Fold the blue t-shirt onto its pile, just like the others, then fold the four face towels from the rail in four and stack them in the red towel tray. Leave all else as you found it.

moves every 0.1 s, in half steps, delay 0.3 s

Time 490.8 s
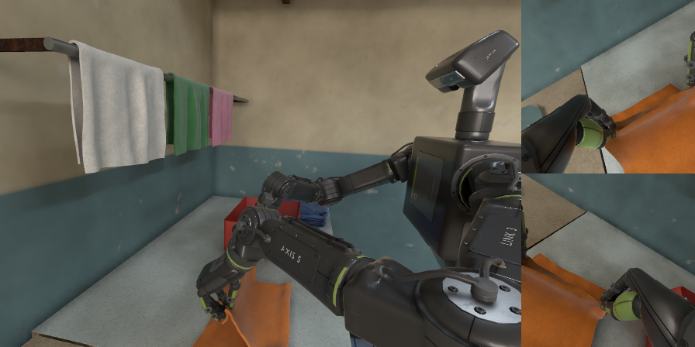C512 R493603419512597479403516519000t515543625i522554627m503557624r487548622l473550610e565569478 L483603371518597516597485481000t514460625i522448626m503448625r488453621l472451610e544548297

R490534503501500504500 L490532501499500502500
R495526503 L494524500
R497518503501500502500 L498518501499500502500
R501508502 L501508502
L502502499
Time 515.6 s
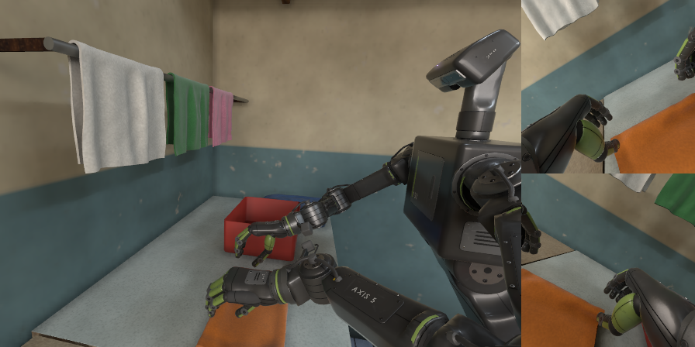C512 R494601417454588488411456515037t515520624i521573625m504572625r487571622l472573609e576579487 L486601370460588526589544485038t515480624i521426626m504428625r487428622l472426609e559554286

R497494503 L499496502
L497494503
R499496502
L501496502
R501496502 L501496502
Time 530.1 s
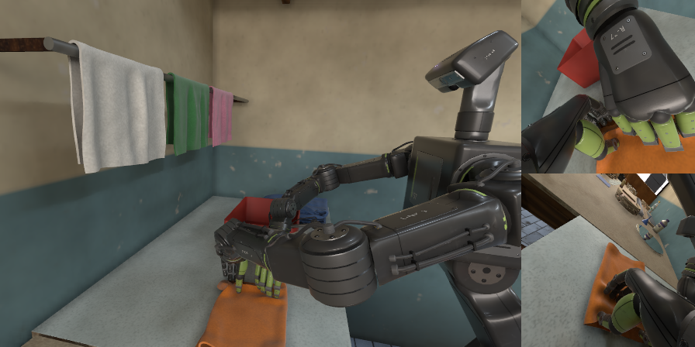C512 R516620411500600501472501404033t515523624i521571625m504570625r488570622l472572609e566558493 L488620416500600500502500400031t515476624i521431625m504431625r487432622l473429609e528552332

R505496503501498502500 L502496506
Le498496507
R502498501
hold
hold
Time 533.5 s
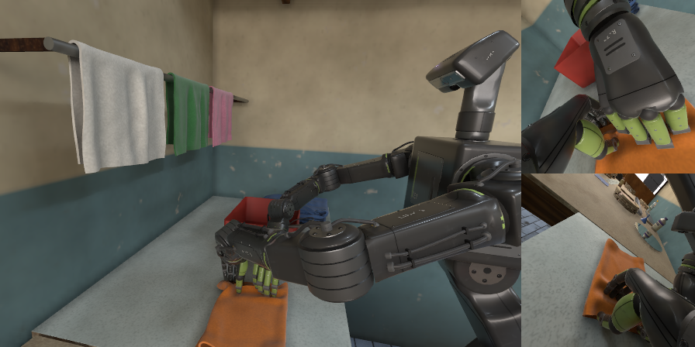C512 R514622414500600500471500404033t515523624i521571625m504571625r488572622l472574609e567559493 L488622417500600500502500400030t515476624i521431625m504431625r487431622l472428609e527553335

Lm499500500
Lt500498500
Rt500498500
Ri500502500m500502501 L504506499
Rt500505500i500494500m500496501r500495500l500494500 Lt500494500i500505500m500505500r500505500l500505500
R501506498m500495500 L503506497
R501506496t500506500i500494500m500494500r500495500l500494500 L503506495t500497500i500505500m501505500r500506500l500505500
R501506498t500506500i500493500m500494500r500495500l500495500 L503506495t500500499i500505500m501505500r500506500l500505500
R501504498t500506500i500493500m500495500r500495500l500495500 L503506495i500505500m500505500r500506500l500505500
R501504498t500507499i500492499m500494499r500495500l500495500 L502506493t500501500i500506500m500505500r500506500l500505500
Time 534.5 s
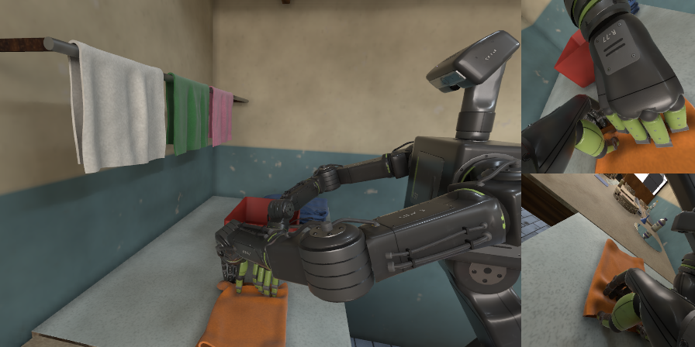C512 R514622413500600499471499404027t515525625i521567626m504567626r488568622l472569609e567559493 L488622417499600499502499400023t515474625i521435625m503435625r487435622l472433609e527552334

R501506498t500507499i500491499m500494500r500495500l500495500 L504504491i500506500m500505500r500506500l500505500
R503506495t500507499i500492499m500495500r500495500l500495500 L504506491t500502501i500507500m500505500r500506500l500505500
R503506495i500493499m500495500r500495500l500495500 L502506491i500508500m500505500r500506500l501505500
R501506498t500506500i500492499m500495500r500495500l500495500 L502506491i500509499m500506500r500506499l501505500
R501504498t500505500m500495500r500495500l500495500 L504508491i500510497m500506499r500506499l500505500
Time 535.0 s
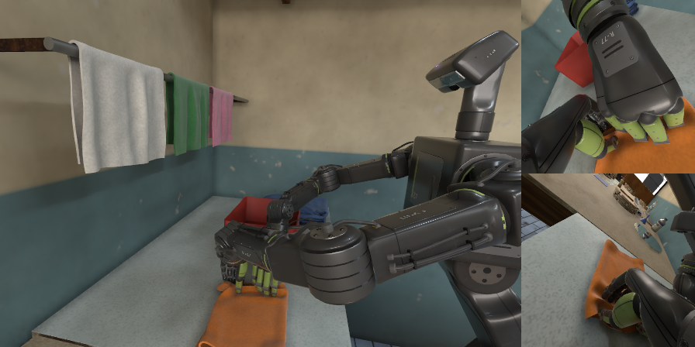C512 R514622411500600499471499404011t515532625i521557626m504559626r488559622l472560609e566559492 L488622416499600500502500400015t515472624i521442627m504442626r487445622l472441609e528553333

R503506495t500507500i500493499m500495500r500495500l500495500 L504508491i500509497m500507499r500505500l500505500
R503506495t500503499i500494498m500494499r500494500l501495500 L503508489m500507499l500505500
Rm500494499r500494500l501495500 Lt501491499m500503499
R502506499i500498499m500494499 Lt502477494i498510496m501506496
Rt501517496i499495498m500498499l500498500 Lt504464487i497517493m501510494
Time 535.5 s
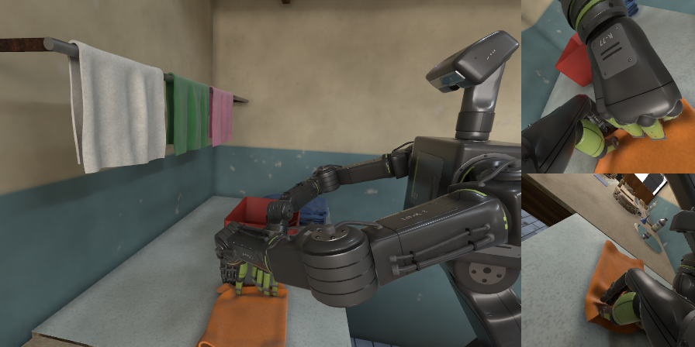C512 R513622410500600500471500404004t514533626i521551626m504553626r487553622l472553609e565559491 L488622415499600500502500400010t515474624i522450625m504448626r487452622l472448609e528553332

Rt503531490i498489495m500496497 Lt504462483i497520490m501512493
Rt505543481i497482491m501493495 L502506499m501513494
R502504501t506544479i498480490m501491495 L504506499t504464483i497519490m502512494
Lt504463483m503511495
Rm500491495
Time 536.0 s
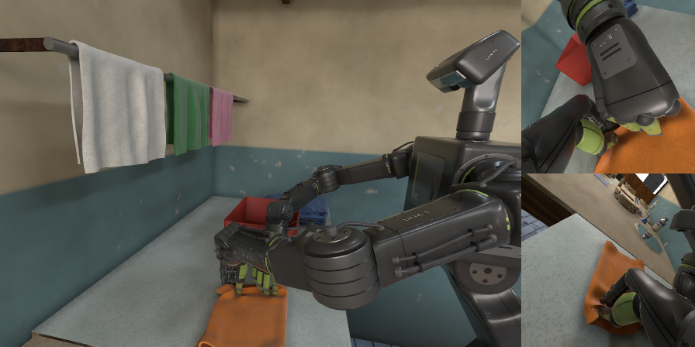C512 R513622410500600500471500404002t514533626i520548625m504550625r487548622l473549609e565559490 L488622414499600500502500400001t516468624i521453625m502451625r487453622l472451609e528553332

hold
Rt506542479i497478489 Li497521489
Rm501490495 L504506499
R504498499 L503500497
R504490499 L503492497
R501480498 L503482495m501512494
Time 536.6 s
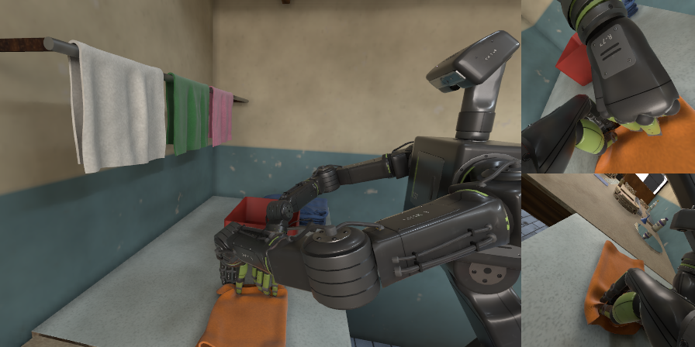C512 R513622410500600500471500404000t514535626i521550626m504550625r487548622l473549609e565559490 L488622414499600500502500400000t516466624i521452625m504452625r487453622l472451609e528553331

R501470496 L500472494
R502462493 L500462494
R502462493 L503460495t504463482
R500462494500502500500 L501462496
R500466494 L501466496500502500500
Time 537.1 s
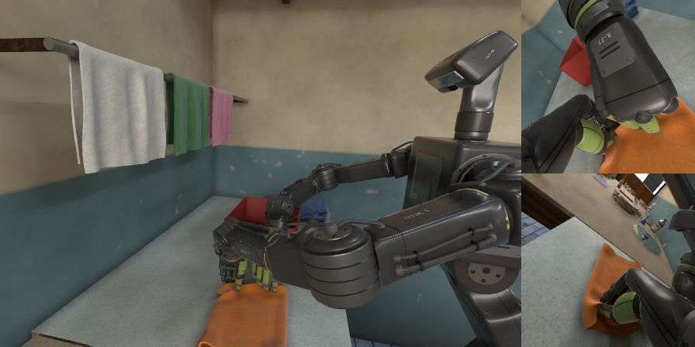C512 R513616409500600500471500404000t514536625i521550626m504550625r487548622l473549609e564556491 L488616413500600500502500400000t516466624i521451625m503453626r487453622l472451609e528550329

R501474496 L501474498
R501482498 L501480498
R502488499 L502488499
hold
hold
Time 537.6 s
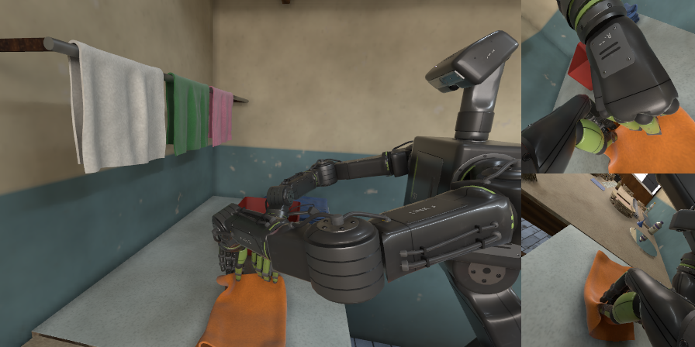C512 R512609407500600500470500405000t514536625i521550626m504550625r487548622l473549609e563553491 L488609411500600500501500400000t516466624i521451625m503453626r487453622l472451609e528546327

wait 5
R505504503 L503504503
R505510505 L503510505
R504518507 L504516507e499504511
R502524508 L504520507
R504528507 L505524509501498502500
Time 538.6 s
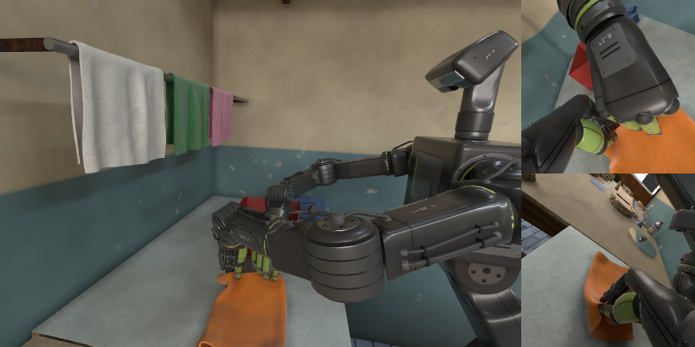C512 R513609408501600500470500405000t514536625i521550626m504550625r487548622l473549609e564553491 L488610412500600500501500400000t516466624i521451625m503453626r487453622l472451609e528547328

R505530509 L506530509
R504530507e504512499 L506530507
R503526505e501510496 L503526505
R503520503e503510497 L503518503
R505514503 L502512501
